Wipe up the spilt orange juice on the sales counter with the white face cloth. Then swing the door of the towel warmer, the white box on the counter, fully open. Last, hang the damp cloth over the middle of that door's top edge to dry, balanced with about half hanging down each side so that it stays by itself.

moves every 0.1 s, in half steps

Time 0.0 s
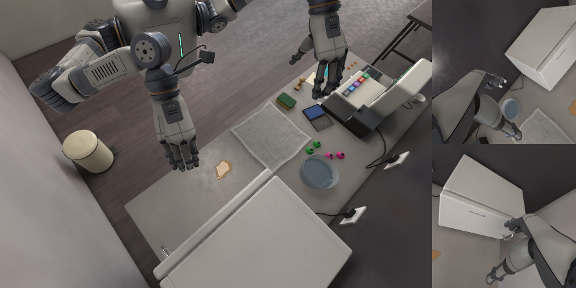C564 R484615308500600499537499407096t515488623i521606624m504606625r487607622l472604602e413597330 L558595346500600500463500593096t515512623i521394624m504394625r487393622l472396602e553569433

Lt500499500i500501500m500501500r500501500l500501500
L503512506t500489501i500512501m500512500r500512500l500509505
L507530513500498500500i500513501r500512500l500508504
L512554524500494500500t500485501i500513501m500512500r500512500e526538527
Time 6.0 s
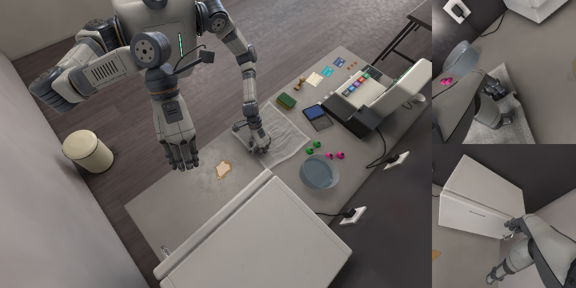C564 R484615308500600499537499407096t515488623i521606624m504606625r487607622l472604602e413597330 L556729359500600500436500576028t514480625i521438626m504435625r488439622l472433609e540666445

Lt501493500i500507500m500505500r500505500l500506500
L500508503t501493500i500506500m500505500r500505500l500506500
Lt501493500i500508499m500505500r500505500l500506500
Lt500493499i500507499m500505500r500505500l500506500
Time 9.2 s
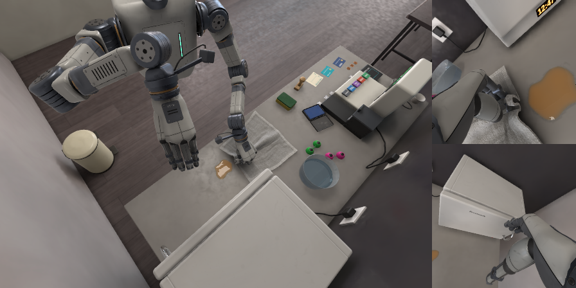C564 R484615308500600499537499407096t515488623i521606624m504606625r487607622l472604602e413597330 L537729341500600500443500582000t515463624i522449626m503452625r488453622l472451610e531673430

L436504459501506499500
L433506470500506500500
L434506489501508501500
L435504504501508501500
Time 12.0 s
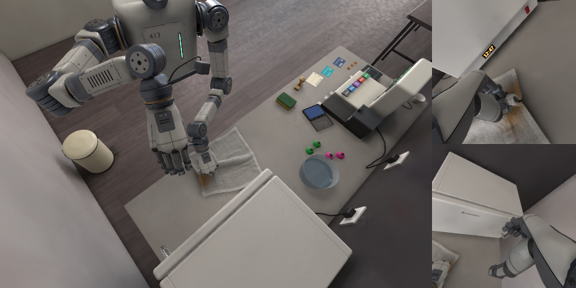C564 R480620303507600498524496403075t515502625i521591626m504593625r488594622l473593608e409600330 L496720326500600500456500590000t516463624i522449626m503452624r488453622l472451610e512677411

R464542457496532482500t500513500i500489500m500488500r500488500l500487502 L528414518500502500500e557486496
R464544457496532482500t500512500i500490500m500488500r500488500l500489501 L531406520e550484494
R466544458496532482500t500506500i500499500m500499500r500494500l500496499 L532402522503502500500
R466544458498534483500t501519497i500491499m500496499r500495500l500499499 L532402522503502500500
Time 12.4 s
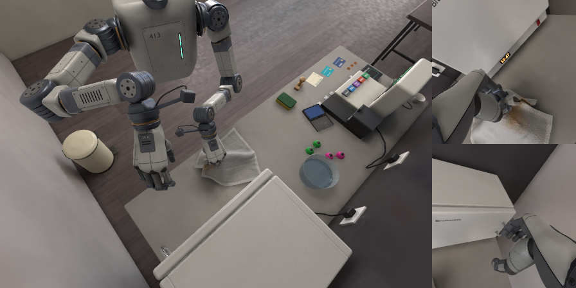C564 R473629294520598492499492400052t515515624i521581626m504582625r488581622l473581609e400607330 L502700331500600500457500590000t516463624i522449626m503452625r488453622l472451610e522674411

R464544457498534483500t500502500i500497500m500498500 L535400522500502500500e534482484
R464544457496534482500t501518497i500487498m500491499 L538400522500504500500e543474478
R464544457496532482500t499492501i500502500m500497500 L540402525e542472477
R466544455496532482500 L543406528
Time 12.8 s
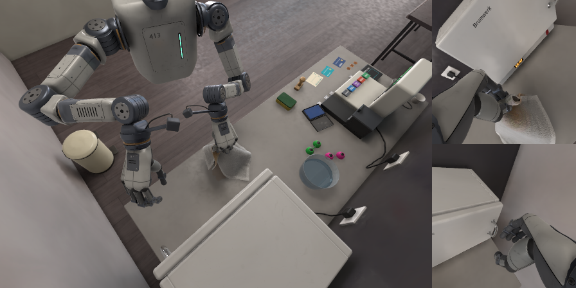C564 R466639283531594484473492404036t515524624i521574625m504576625r488578622l473580609e394614332 L511679336500600500459500591000t516463624i522449626m503452625r488453622l472451610e530669407

R464544457498534480500i500506501 L546408531500502500500
R467544460498534480500 L549412531e554456481
R471546458498532483500 L554416534503502500500e592424495
R477550458498532483500 L557418537503502500500e603406509
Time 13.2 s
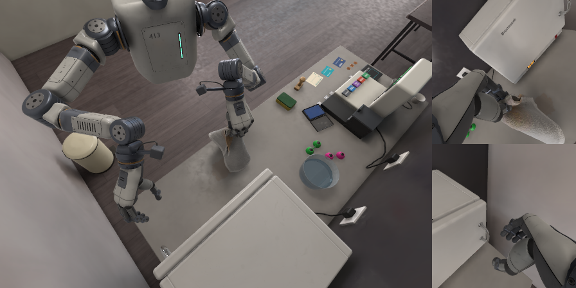C564 R459648274538588473449496414047t514516624i521578626m504577625r488578622l473580609e391620333 L522660343500600500460500592000t516463624i522449626m503452625r488453622l472451610e543658404

R481552460496532482500 L560422539e586414526
R485558461496530484500 L561424541500502500500e570422538
R494566459497520491500 L563426542500504500500e564420555
R504574458 L564430544e558414569
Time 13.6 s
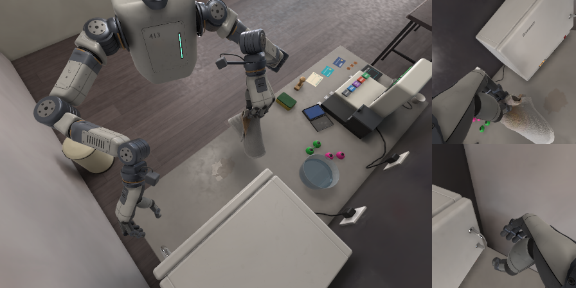C564 R457662264541584465435500424047t514516624i521578626m504577625r488578622l473580609e393627333 L536643352500600500462500592000t516463624i522449626m503452625r488453622l472451610e560640413

R512574461 L563432542501502501500e545412576
R518574466 L563430542501502501500e532414580
R519560474 L566428542501502501500e521418582
R516540482 L566432542e508434569
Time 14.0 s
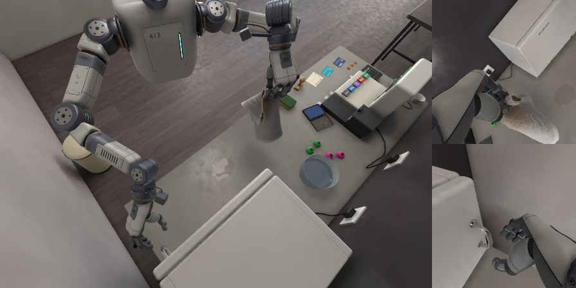C564 R460676257541584464435500424047t514516624i521578626m504577625r488578622l473580609e401632333 L550628362499600500463499593000t516463624i522449626m503452624r488453622l472451610e568621430

R509520492 L557440539500502500500
L546450531
L534464521501502499500
L521476513
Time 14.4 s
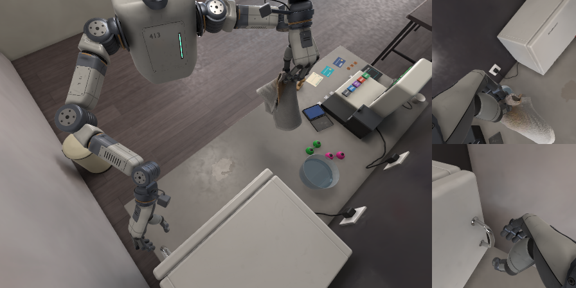C564 R461678257541584464435500424047t514516624i521578626m504577625r488578622l473580609e403633333 L559618368500600501464499593000t516463624i522449626m503452625r488453622l472451610e568615437

L510488507
hold
L500500500
hold
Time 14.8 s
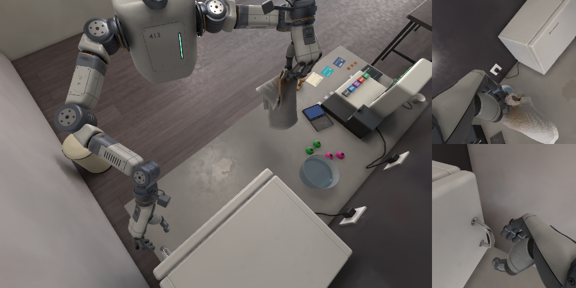C564 R461678257541584464435500424047t514516624i521578626m504577625r488578622l473580609e402633333 L560617368500600501464499593000t516463624i522449626m503452625r488453622l472451610e568615437

hold
hold
hold
hold
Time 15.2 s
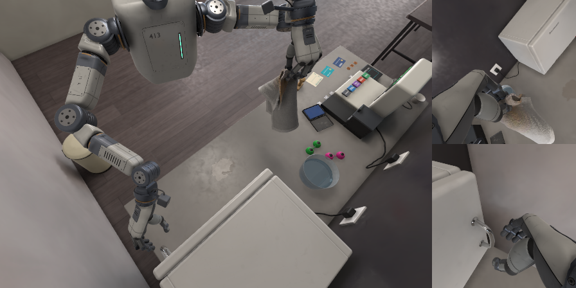C564 R461678257541584464435500424047t514516624i521578626m504577625r488578622l473580609e402633333 L560617368500600501464499593000t516463624i522449626m503452625r488453622l472451610e568615437

hold
hold
hold
hold
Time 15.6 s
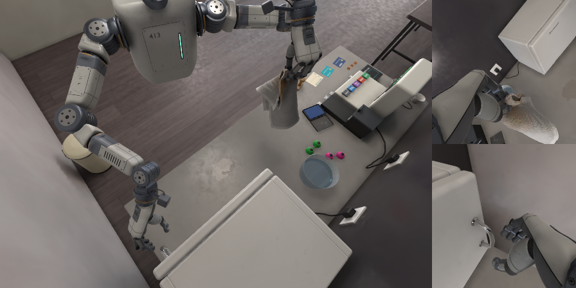C564 R461678257541584464435500424047t514516624i521578626m504577625r488578622l473580609e402633333 L560617368500600501464499593000t516463624i522449626m503452625r488453622l472451610e568615437

hold
hold
hold
hold
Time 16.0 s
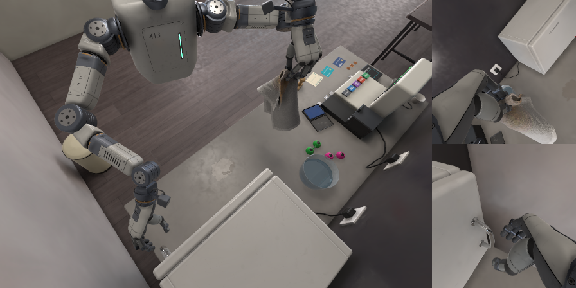C564 R461678257541584464435500424047t514516624i521578626m504577625r488578622l473580609e402633333 L560617368500600501464499593000t516463624i522449626m503452625r488453622l472451610e568615437

hold
hold
hold
hold
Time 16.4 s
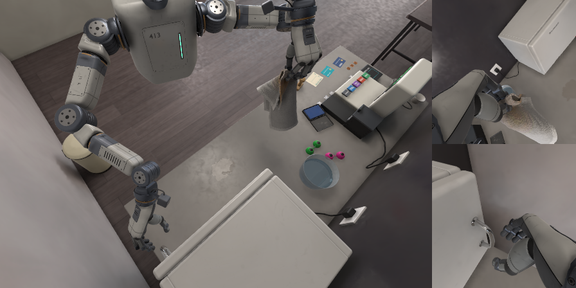C564 R461678257541584464435500424047t514516624i521578626m504577625r488578622l473580609e402633333 L560617368500600501464499593000t516463624i522449626m503452625r488453622l472451610e568615437

hold
hold
hold
hold
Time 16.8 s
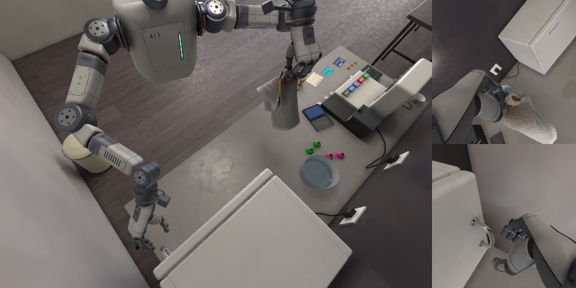C564 R461678257541584464435500424047t514516624i521578626m504577625r488578622l473580609e402633333 L560617368500600501464499593000t516463624i522449626m503452625r488453622l472451610e568615437

hold
hold
hold
hold
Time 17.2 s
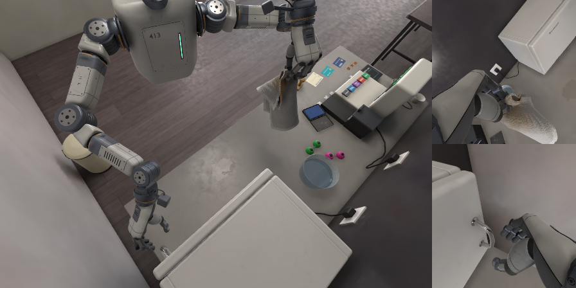C564 R461678257541584464435500424047t514516624i521578626m504577625r488578622l473580609e402633333 L560617368500600501464499593000t516463624i522449626m503452625r488453622l472451610e568615437

hold
hold
hold
hold
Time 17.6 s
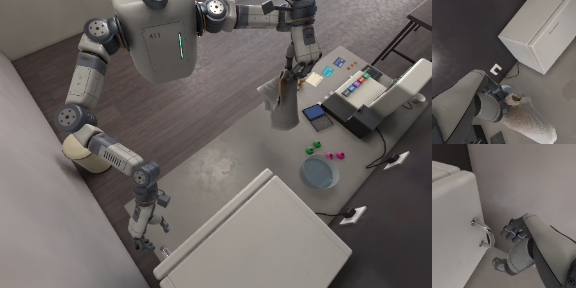C564 R461678257541584464435500424047t514516624i521578626m504577625r488578622l473580609e402633333 L560617368500600501464499593000t516463624i522449626m503452625r488453622l472451610e568615437

hold
hold
hold
hold
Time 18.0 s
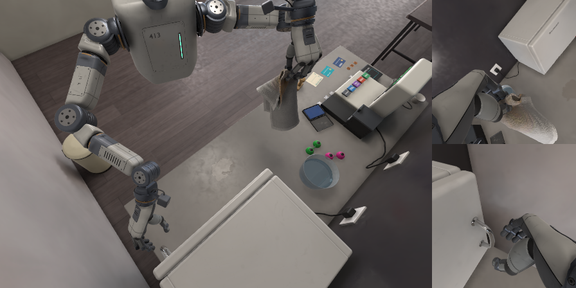C564 R461678257541584464435500424047t514516624i521578626m504577625r488578622l473580609e402633333 L560617368500600501464499593000t516463624i522449626m503452625r488453622l472451610e568615437

hold
hold
hold
hold
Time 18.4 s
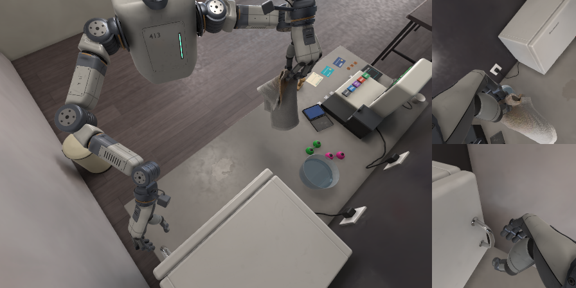C564 R461678257541584464435500424047t514516624i521578626m504577625r488578622l473580609e402633333 L560617368500600501464499593000t516463624i522449626m503452625r488453622l472451610e568615437

hold
hold
hold
hold
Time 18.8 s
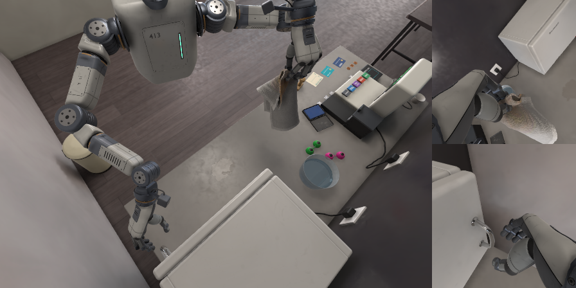C564 R461678257541584464435500424047t514516624i521578626m504577625r488578622l473580609e402633333 L560617368500600501464499593000t516463624i522449626m503452625r488453622l472451610e568615437

hold
hold
hold
hold
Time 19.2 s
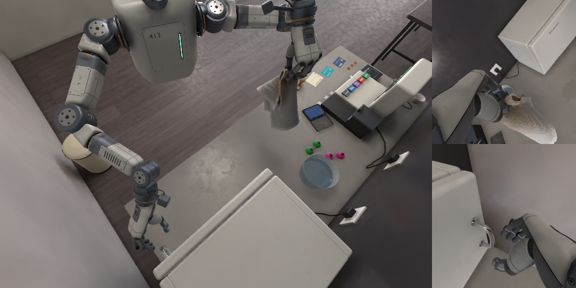C564 R461678257541584464435500424047t514516624i521578626m504577625r488578622l473580609e402633333 L560617368500600501464499593000t516463624i522449626m503452625r488453622l472451610e568615437

hold
hold
hold
hold
